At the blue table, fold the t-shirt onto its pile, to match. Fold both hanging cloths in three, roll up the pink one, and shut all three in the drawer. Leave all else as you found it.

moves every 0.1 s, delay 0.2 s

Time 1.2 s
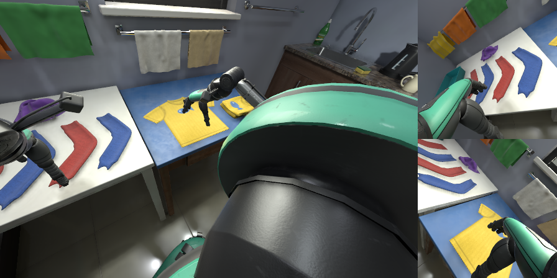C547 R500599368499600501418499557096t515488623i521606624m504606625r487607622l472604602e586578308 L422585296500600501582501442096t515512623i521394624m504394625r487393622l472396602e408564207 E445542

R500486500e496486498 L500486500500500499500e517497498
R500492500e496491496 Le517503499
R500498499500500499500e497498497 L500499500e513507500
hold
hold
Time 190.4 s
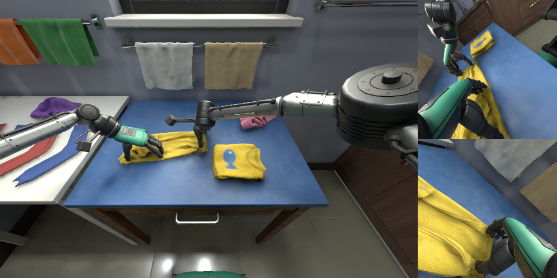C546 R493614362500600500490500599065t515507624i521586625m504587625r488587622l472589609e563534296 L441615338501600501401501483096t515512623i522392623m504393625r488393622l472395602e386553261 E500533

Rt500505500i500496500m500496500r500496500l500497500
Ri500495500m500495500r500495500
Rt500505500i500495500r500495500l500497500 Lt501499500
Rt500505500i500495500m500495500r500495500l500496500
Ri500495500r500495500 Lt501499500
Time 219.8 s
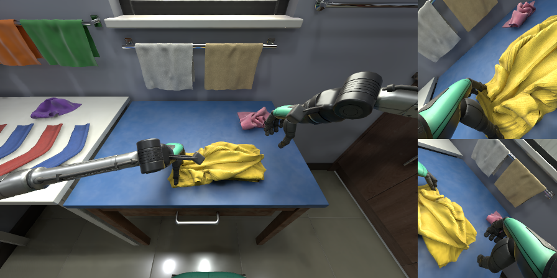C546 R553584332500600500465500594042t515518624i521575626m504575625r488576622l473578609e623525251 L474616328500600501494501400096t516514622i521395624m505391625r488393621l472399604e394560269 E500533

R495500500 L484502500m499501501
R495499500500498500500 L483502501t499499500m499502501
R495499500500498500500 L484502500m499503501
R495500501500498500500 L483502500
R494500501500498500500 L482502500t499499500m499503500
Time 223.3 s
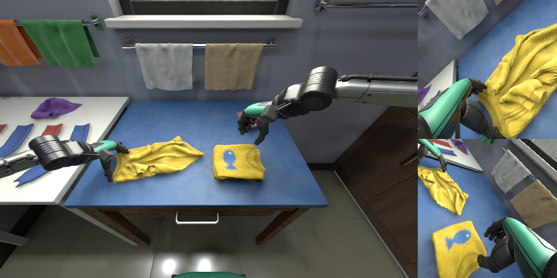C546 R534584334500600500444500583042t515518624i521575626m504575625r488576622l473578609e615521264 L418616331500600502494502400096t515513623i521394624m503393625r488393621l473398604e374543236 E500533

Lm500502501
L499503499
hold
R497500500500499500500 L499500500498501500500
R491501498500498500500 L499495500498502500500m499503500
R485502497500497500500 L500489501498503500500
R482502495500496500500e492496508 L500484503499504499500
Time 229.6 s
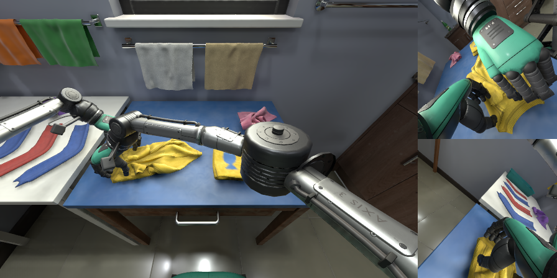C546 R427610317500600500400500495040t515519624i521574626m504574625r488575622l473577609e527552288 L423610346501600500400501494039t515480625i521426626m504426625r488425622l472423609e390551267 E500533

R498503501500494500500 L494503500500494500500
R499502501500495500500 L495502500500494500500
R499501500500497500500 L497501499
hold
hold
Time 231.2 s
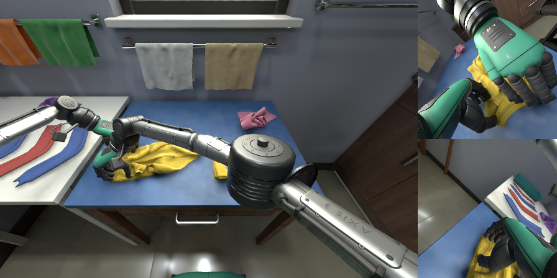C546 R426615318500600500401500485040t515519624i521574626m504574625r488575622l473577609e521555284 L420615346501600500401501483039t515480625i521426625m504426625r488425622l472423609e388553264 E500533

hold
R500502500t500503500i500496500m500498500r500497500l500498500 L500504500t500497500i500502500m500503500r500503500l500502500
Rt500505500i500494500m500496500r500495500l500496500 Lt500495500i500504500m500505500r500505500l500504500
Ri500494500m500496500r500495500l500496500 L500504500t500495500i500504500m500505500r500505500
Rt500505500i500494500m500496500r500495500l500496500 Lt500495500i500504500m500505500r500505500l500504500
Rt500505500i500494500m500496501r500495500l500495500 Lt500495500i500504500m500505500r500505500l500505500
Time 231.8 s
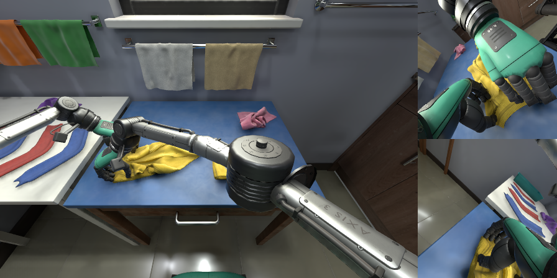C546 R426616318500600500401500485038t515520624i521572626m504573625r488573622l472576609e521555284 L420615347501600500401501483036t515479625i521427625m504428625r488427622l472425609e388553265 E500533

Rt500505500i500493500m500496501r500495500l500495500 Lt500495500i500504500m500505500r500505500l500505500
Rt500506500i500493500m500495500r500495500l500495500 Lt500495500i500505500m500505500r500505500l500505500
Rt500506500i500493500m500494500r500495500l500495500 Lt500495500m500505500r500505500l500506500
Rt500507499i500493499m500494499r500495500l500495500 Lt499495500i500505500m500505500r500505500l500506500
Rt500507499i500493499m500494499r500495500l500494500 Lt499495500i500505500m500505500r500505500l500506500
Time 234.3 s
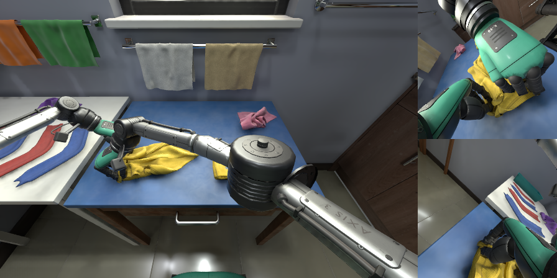C546 R426615318500600501401500485000t514536625i521550625m504551626r488547622l473549610e521555284 L420615347501600500401501483000t516454624i522439626m502451625r488452622l472450609e388553265 E500533

R502503500 L501505500
hold
R502503501 L502505500
hold
hold
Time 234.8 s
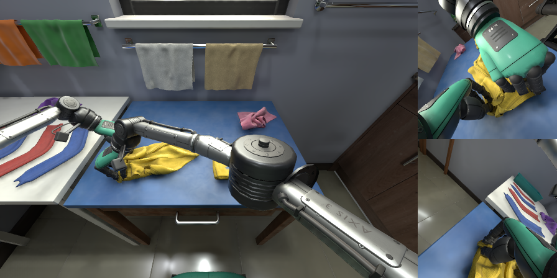C546 R426615318500600501401500485000t514536625i521550626m504551626r488547622l473549610e522555285 L420615347501600500401501483000t517454624i523439626m502451625r488452622l472450609e388553265 E500533

R502503501 L501505500
hold
hold
L501506500
hold
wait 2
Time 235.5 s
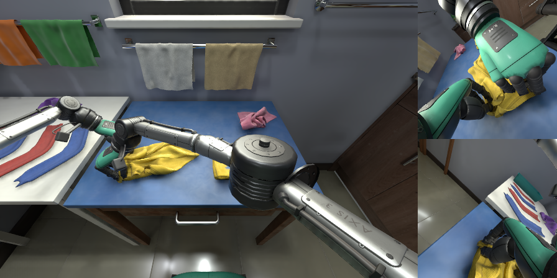C546 R426615318500600501401500485000t514536625i521550626m504551626r488547622l473549610e522555285 L421615347501600500401501483000t517454624i523439626m502451625r488452622l472450609e388553265 E500533

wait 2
R502495502 L502498501500501501500
R502487503500501500500 L503490502
R502481503500502500500 L504483502500502501500
R502479502500502500500 L504479502
R502479501500502500500 L505479501500502500500e500490503
R502480502e506487506 L505480501
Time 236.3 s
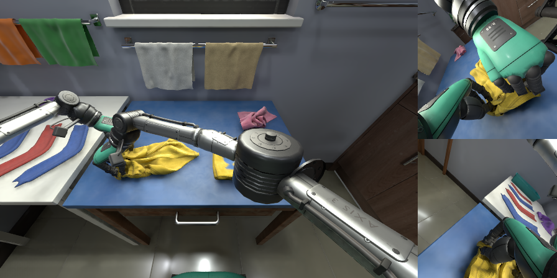C546 R427610318500600500401500486000t514536625i521550625m504551626r488547622l473549610e524553286 L422610347500600500401500485000t517453624i523439626m502451625r488452622l472450609e388552265 E500533

R503481501499502500500e507487506 L505481502500502500500
R504481502 L507481502
R505480502500502500500 L508480502500502500500
R506481501 L509481501
R507481502500502500500 L509482501500502500500
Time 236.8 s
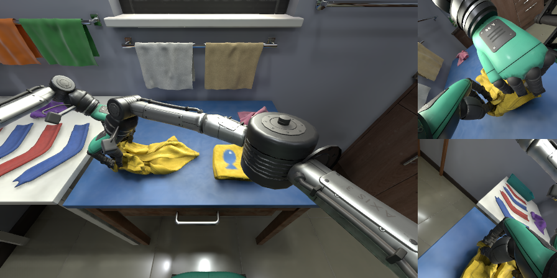C546 R429600319500600500401500490000t514536625i521550625m504551626r488547622l473549610e527548289 L425600348500600500401500487000t517453624i523439626m502451625r488452622l472450609e389548266 E500533

R508481502500502500500 L510482501
R509481502500502500500 L510482501500502500500
R510482501500502500500 L511481502
R511482501499502500500 L512481502499502500500
R512481501499502500500 L513482502
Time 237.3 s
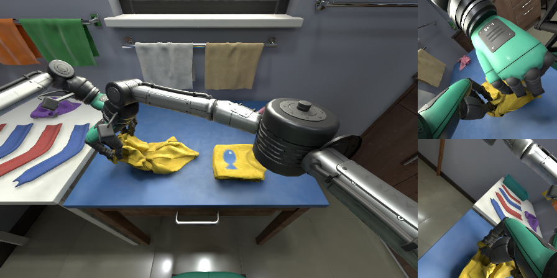C546 R432590320500600501400500493000t514536625i521550625m504551626r488547622l473549610e533543291 L430591349500600500400500491000t517453624i523439626m502451625r488452622l472450609e390546268 E500533

R513482502500502500500 L514482501500501500500
R512483501500502500500e514488504 L514483501500501500500
R508489500 L509489500500501500500
hold
L500500500
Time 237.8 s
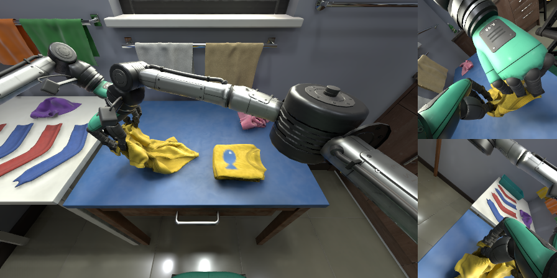C546 R438582321500600500400500497000t514536625i521550625m504551626r488547622l473549610e540539294 L437582349500600500400500493000t517453624i523439626m502451625r488452622l472450609e392543271 E500533

hold
hold
hold
hold
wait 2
R505489501500501501500 L505490500
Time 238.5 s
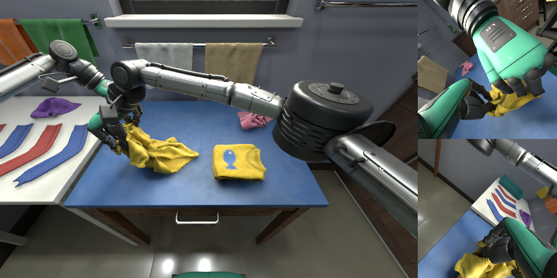C546 R439581321500600500400500497000t514536625i521550625m504551626r488547622l473549610e541538294 L437582350501600500400501493000t517453624i523439626m502451625r488452622l472450609e392543272 E500533

R511479502500502502500 L511479501500500498500
R515473503500503503500e519485503 L515472502501500497500e503490505
R515474502500503503500 L514474502501500497500e504489506
R513474502500502502500 L513475502500500498500
R512475502500502502500 L512475502500500498500
R512475502500502502500e515486500 L512475502500499497500
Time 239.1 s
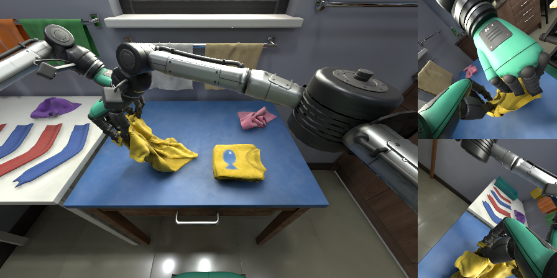C546 R443572322496600500400496500000t514536625i521550625m504551626r488547622l473549610e547533295 L442572350504600500400504493000t517453624i523439626m502451625r488452622l472450609e393540274 E500533

R513475502500502502500e514486500 L511475502
R512475502500502502500e514487499 L511476502500499498500
R512476502500502502500 L512476502501500498500
R511476502500502502500 L511476501500500498500
R511476501500501502500 L510476501500499498500
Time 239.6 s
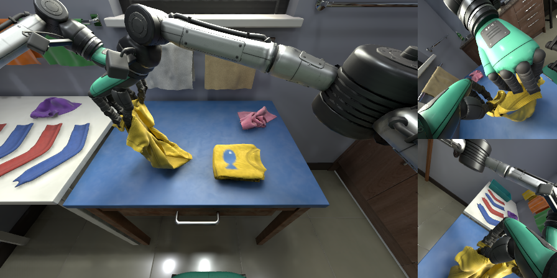C546 R449560323492600501400492504000t514536625i521550625m504551626r488547622l473549610e555527295 L448560351508600500401508492000t517453624i523439626m502451625r488452622l472450609e397536277 E500533

R510477500500501502500 L510476501500499498500
R510477501500501502500 L509477501501499498500
R510478501500502502500 L509477501501499498500
R510477502e508490497 L509478501500499498500e506489504
R509478501500501502500e507489497 L509477501500499498500e507488504
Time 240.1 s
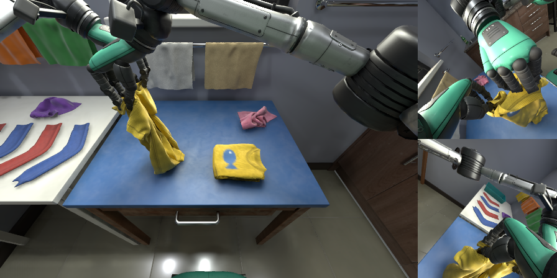C546 R455548324489599501401489506000t514536625i521550625m504552626r488547622l473549610e560523295 L453548352511599501401511491000t517453624i523439626m502451625r488452622l472450609e400532279 E500533

R509478501500501502500 L509478501500499498500e507489504
R509479500 L508478501
R508479501500501501500 L508479501500499499500
R507477501500501502500 L508478501501498498500
R508479500500502502500 L507479500
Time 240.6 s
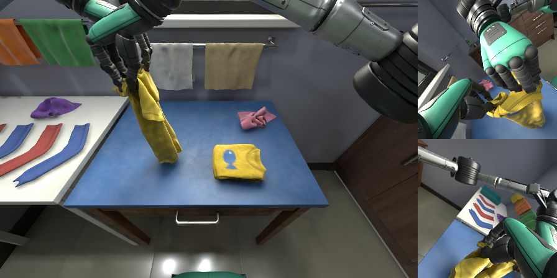C546 R459538324486599501401486508000t514536625i521550625m504552626r488547622l473549610e564519294 L457538353515599501402515490000t517453624i523439626m502451625r488452622l472450609e403527282 E500533

R508479500 L507479500500498499500
R507481500500501501500 L506481500500498499500
R504487500 L504487500
hold
hold
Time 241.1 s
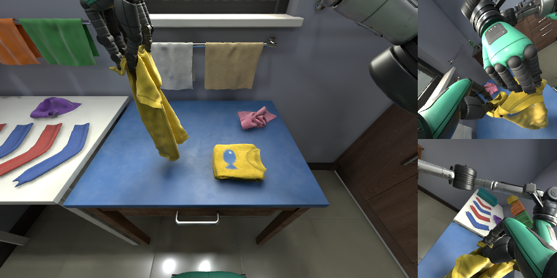C546 R463526325483599502402483510000t514536625i521550625m504552626r488547622l473549610e565516292 L461526353517599502402517487000t517453624i523439626m502451625r488452622l472450609e407523283 E500533

R500500500
hold
hold
hold
hold
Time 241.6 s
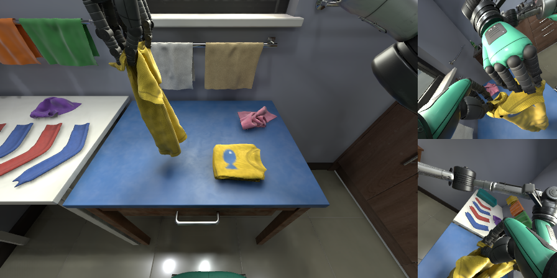C546 R463525325483598502402483511000t514536625i521550625m504552626r488547622l473549610e565515292 L462525353517598502402517487000t517453624i523439626m502451625r488452622l472450609e407522283 E500533

hold
hold
hold
hold
hold
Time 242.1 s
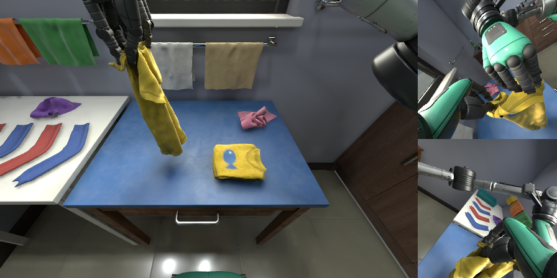C546 R463525325483598502402483511000t514536625i521550625m504552626r488547622l473549610e565515292 L462525353517598502402517487000t517453624i523439626m502451625r488452622l472450609e407522283 E500533

hold
hold
hold
hold
hold
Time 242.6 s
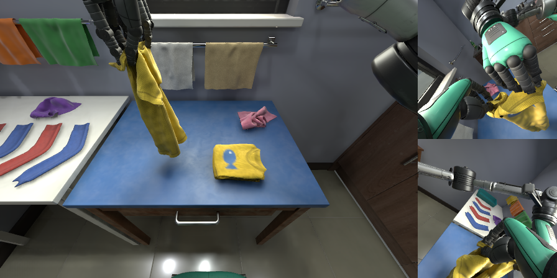C546 R463525325483598502402483511000t514536625i521550625m504552626r488547622l473549610e565515292 L462525353517598502402517487000t517453624i523439626m502451625r488452622l472450609e407522283 E500533

hold
hold
hold
hold
hold
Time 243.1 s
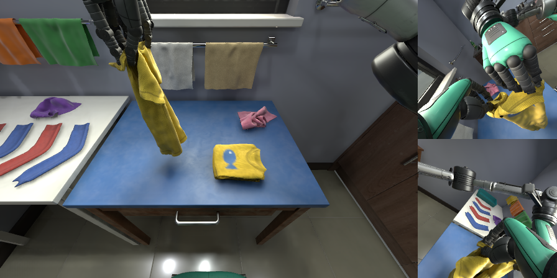C546 R463525325483598502402483511000t514536625i521550625m504552626r488547622l473549610e565515292 L462525353517598502402517487000t517453624i523439626m502451625r488452622l472450609e407522283 E500533

hold
hold
hold
hold
hold
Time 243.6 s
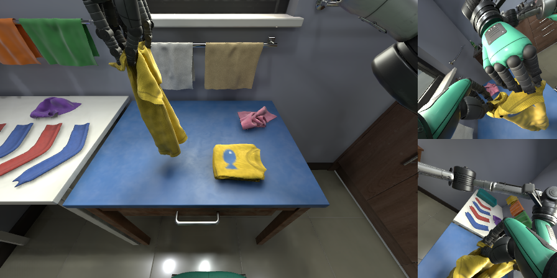C546 R463525325483598502402483511000t514536625i521550625m504552626r488547622l473549610e565515292 L462525353517598502402517487000t517453624i523439626m502451625r488452622l472450609e407522283 E500533

hold
hold
hold
hold
hold
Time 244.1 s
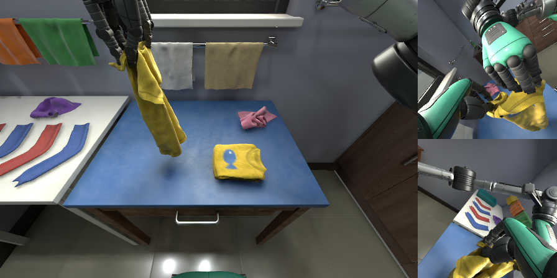C546 R463525325483598502402483511000t514536625i521550625m504552626r488547622l473549610e565515292 L462525353517598502402517487000t517453624i523439626m502451625r488452622l472450609e407522283 E500533

hold
hold
R501499500 L501500500
R503499500 L503500500 B500502500
R506500500 L506500500 B500505500
R507500500 L507499499 B500508499
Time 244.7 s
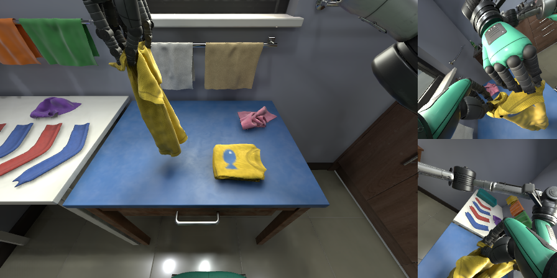C546 R463525325483598502402483511000t514536625i521550625m504552626r488547622l473549610e565515292 L462525353517598502402517487000t517453624i523439626m502451625r488452622l472450609e407522283 E500533

R508500500e509498498 L508499499 B500510499
R510499500 L510499500 B499512500
R513499499 L513500500 B499513500
R514500499 L514501500 B499514499
R515499500 L515500500 B500515499
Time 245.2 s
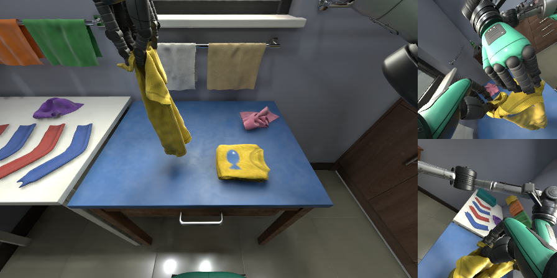C546 R467525325483598502402483511000t514536625i521550625m504552626r488547622l473549610e569515292 L466525353517598502402517487000t517453624i523439626m502451625r488452622l472450609e409522284 E500533

R516500501 L515500501 B500516499
R516500501 L515499500 B500517500
R516499500 L516499500 B499517499
R515499500 L516499499 B499517499
R516499500 L516499499e506496503 B499517499
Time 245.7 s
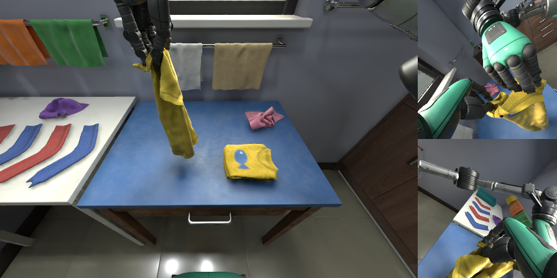C546 R474526325483598502402483511000t514536625i521550625m504552626r488547622l473549610e575517291 L472526354517598502402517487000t517453624i523439626m502451625r488452622l472450609e411522286 E500533

R516500500e512501496 L515499500e504496500 B500516500
R514500501e511499496 L513500501 B500515500
R512499500 L513499500 B500513500
R512501500 L512501500 B499512499
R510499499500499500500 L509499500 B499510499
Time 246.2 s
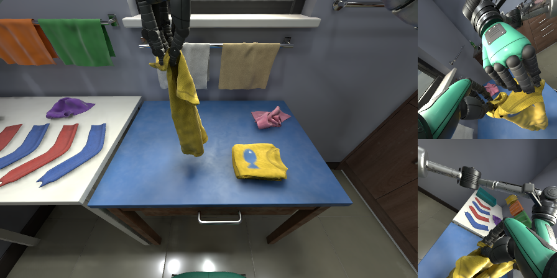C546 R483525325482598502402482511000t514536625i521550625m504552626r488547622l473549610e582518289 L481525354517598502402518487000t517453624i523439626m502451625r488452622l472450609e415521287 E500533

R508499500 L508499500 B500508499
R505499500 L505499499 B500505500
L504500500500499500500 B500503500
hold
R501499499
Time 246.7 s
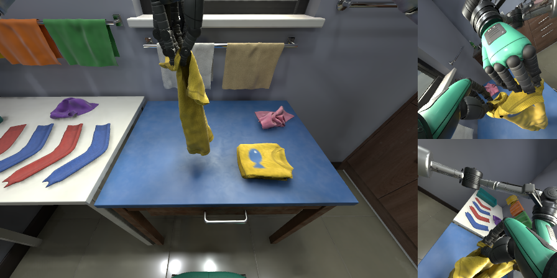C546 R487525325483598502402483510000t514536625i521550625m504552626r488547622l473549610e585519288 L485525354517598502402517487000t517453624i523439626m502451625r488452622l472450609e418520288 E500533

hold
hold
hold
hold
hold
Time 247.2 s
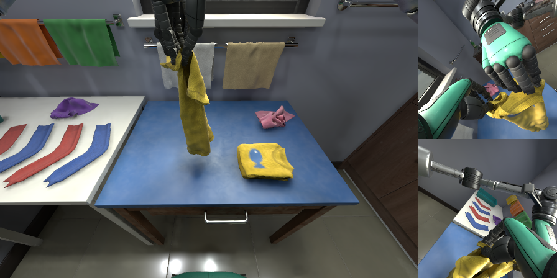C546 R487525326483598501402483510000t514536625i521550625m504552626r488547622l473549610e585519288 L486525354517598502403517486000t517453624i523439626m502451625r488452622l472450609e417520288 E500533

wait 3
R512500500 L512500500
R523500500500501500500 L524500500
R530500500 L531500500
R529501500500501500500 L530500501
R526502500500501500500 L526501501
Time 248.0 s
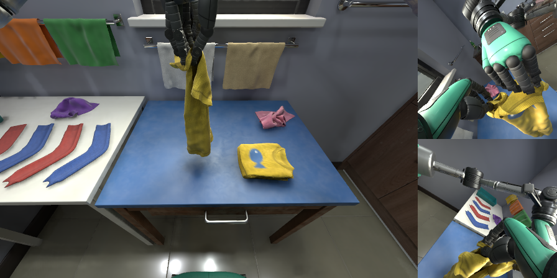C546 R492525326483598502402483510000t514536625i521550625m504552626r488547622l473549610e588520287 L490526354517598502403518486000t517453624i523439626m502451625r488452622l472450609e420520289 E500533

R523502500 L524502501
R521502500500501499500e515502491 L521502501
R520502500e514500491 L520502500e512496502
R518502500500501500500 L518502500
R515502499 L515502500501500500500
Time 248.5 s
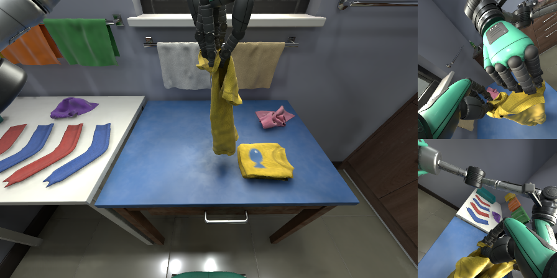C546 R506526326483598502402483512000t514536625i521550625m504552626r488547622l473549610e597523282 L504526354517599502403517486000t517453624i523439626m502451625r488452622l472450609e429519292 E500533

R512504499 L512504500
R509504500 L510504500
R506504501 L507504500
R504504500500500499500 L504504500
R502505499 L501505500
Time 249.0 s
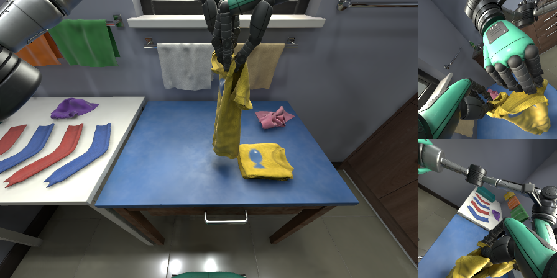C546 R512528326482598502402482513000t514536625i521550625m504552626r488547622l473549610e602525279 L511529355517599503402517486000t517453624i523439626m502451625r488452622l472450609e433519293 E500533

R500507499 L500507499
R498510500500501499500 L498510499
R497512500 L497511500
R496513500500500499500 L497513500
R496514500500500499500 L496514500
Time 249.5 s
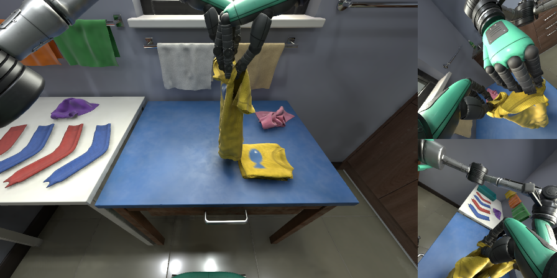C546 R513532326484599502402483513000t514536625i521550625m504552626r488547622l473549610e603527279 L512532355517599503403517486000t517453624i523439626m502451625r488452622l472450609e432521293 E500533

R495515500499500498500 L496515500
R495515499 L495515499
R493514499500499498500 L493515499
R491514499e498500502 L490514500
R486515499500499498500 L487514500500501501500e489505498
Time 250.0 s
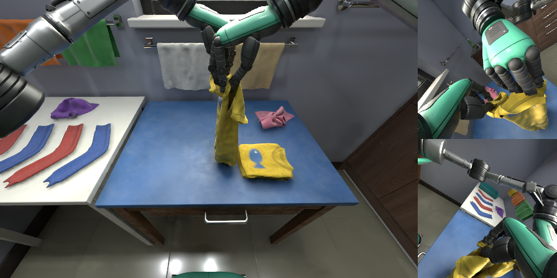C546 R510540326486599501402486514000t514536625i521550625m504552626r488547622l473549610e602529279 L509540355517599503403517486000t517453624i523439626m502451625r488452622l472450609e428526293 E500533

R483515500 L484515500499502501500e489504497
R480515500500499498500 L482515499499502501500
R480516499500499498500 L480517499500502502500
R480517499500498498500 L480517499
R480516500 L480516500500501502500
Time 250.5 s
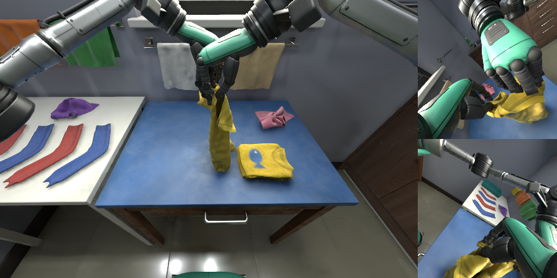C546 R504547326489599501401489512000t514536625i521550625m504552626r488547622l473549610e599529282 L503547355516599502402516488000t517453624i523439626m502451625r488452622l472450609e423529292 E500533

R481517500500499498500 L481517500499501502500
R481517499500499498500 L482517500
R481517499500499498500 L481517499500501501500
R480518499 L481517499500501501500
R480518499500500498500 L481518499500501502500
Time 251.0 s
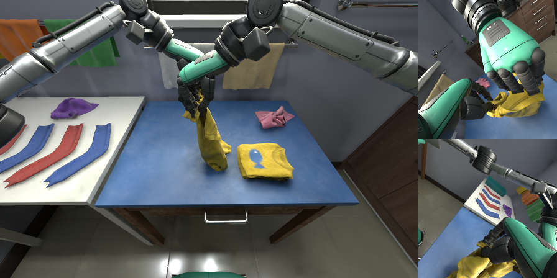C546 R493557326493600500401493509000t514536625i521550625m504552626r488547622l473549610e592531287 L492557355513599501401513490000t517453624i523439626m502451625r488452622l472450609e416534290 E500533

R480518500500499498500 L481519500499501502500
R480518500500499498500 L480518500
R480519500500499498500 L480518500499501501500e489505494
R479518499500500498500e483501506 L480518499500501502500
R480519499500500498500 L481519499
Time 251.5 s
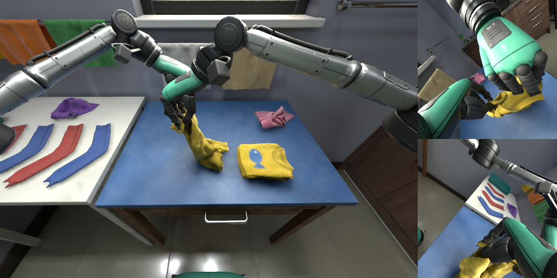C546 R484565326496600500400496508000t514536625i521550625m504552626r488547622l473549610e584534291 L483565355511599501401511491000t517453624i523439626m502451625r488452622l472450609e411539287 E500533

R480517499 L481517499
R481519499500499499500 L481519500500500501500
R481517500 L481517500500501502500
R481517500 L482517500
R482517499 L482516500500501502500
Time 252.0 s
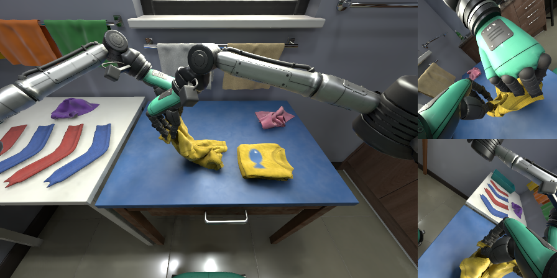C546 R474575326499600499400500507000t514536625i521550625m504552626r488547622l473549610e575536294 L473575355509600501401509492000t517453624i523438626m502451625r488452622l472450609e406542284 E500533

R482516499501499500500 L482517500500501502500
R482516499 L482517499
R482517499500499500500 L483516499500501502500
R482517499500499500500e483504502 L482516500
R482515500 L482515500500501502500
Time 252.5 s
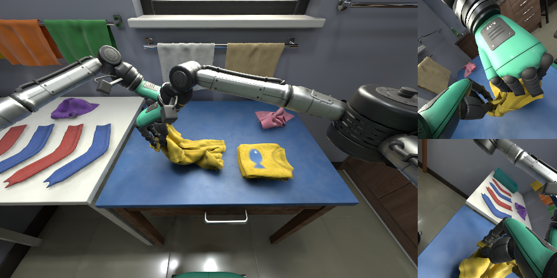C546 R464585326500600500400500506000t514536625i521550625m504552626r488547622l473549610e566540295 L463585355506600500400506493000t517453624i523438626m502451625r488452622l472450609e403545281 E500533

R482515500 L482516500499501502500
R482515499500499500500 L484515499500501502500
R483516499 L484516499500501502500
R484515499 L484515500500501502500e497501497
R485515500 L484515500e498500498
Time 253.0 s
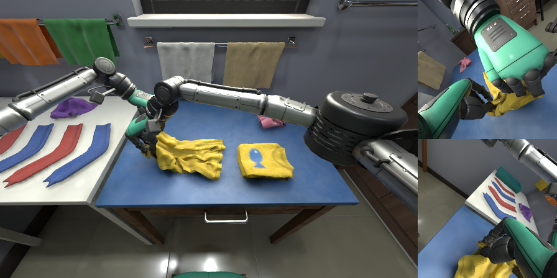C546 R454592326501600499400501504000t514536625i521550625m504552626r488547622l473549610e557543296 L454593354502600500400502495000t517453624i523438626m502451625r488452622l472450609e401547279 E500533

R485514500 L485513500500500501500
R485514499500499501500 L486514499
R486513499 L487514499
R487513499 L487513500
R488512500 L488512500
